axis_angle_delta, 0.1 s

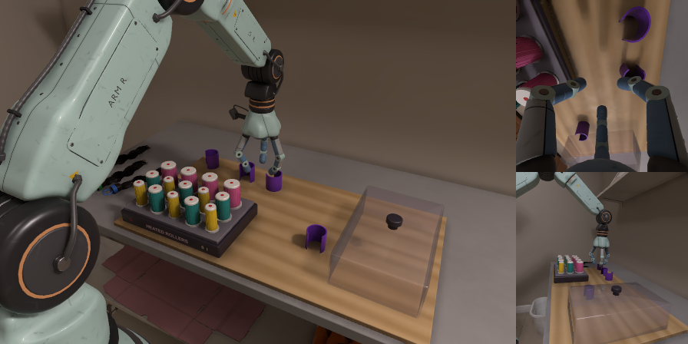R 537 -91 114, -1 1 -100, 64 -77 -1, 53, tips 0 -35 147, 30 17 147, -30 17 147. Base. Camera -235 -344 578, 81 27 -51, 32 -95 0

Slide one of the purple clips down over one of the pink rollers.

position: 4.1 -1.3 -1.6; rotation: -0.07 -0.05 -1.00 6.5; gripper: 5.6; thumb: 0.0 -0.1 0.0; index: 0.1 0.1 0.0; middle: -0.2 0.1 0.0
base: 0.0 0.0 0.0
